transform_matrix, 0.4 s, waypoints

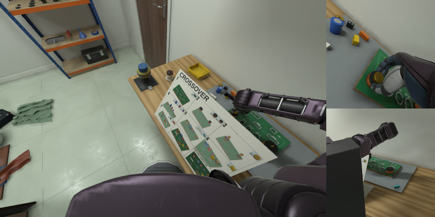R 425 -392 64, 0 0 -100, 44 -90 0, 30, tips 13 18 104, 20 61 105, 5 61 105, -8 33 55, -18 33 50. Base. Camera 121 -3 573, 54 0 -84, 0 -100 0
matrix: 0.899 0.437 -0.004 0.425 0.437 -0.899 0.002 -0.392 -0.003 -0.003 -1.000 0.064; gripper: 0.030; thumb: 0.013 0.018 0.104; index: 0.020 0.061 0.105; middle: 0.005 0.061 0.105; ring: -0.008 0.033 0.055; little: -0.018 0.033 0.050
base: 0.000 0.000 0.000

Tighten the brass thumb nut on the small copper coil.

matrix: 0.360 0.933 0.004 0.424 0.933 -0.360 0.003 -0.395 0.004 0.002 -1.000 0.066; thumb: 0.013 0.017 0.104
base: 0.000 0.000 0.001
